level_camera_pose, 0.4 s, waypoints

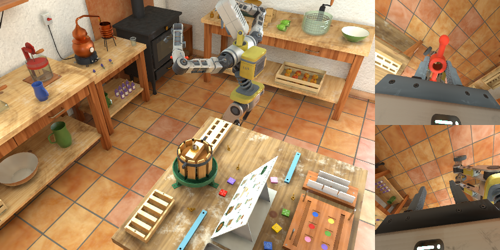R 276 1006 2281, 0 100 0, 78 0 -62, 58. L -85 1006 1823, 0 100 0, 9 0 100, 40. Base. Camera 1358, -2 67 75, 100 3 0
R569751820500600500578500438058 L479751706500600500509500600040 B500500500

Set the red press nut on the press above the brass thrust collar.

L479751706500600500509500600030 B536502556
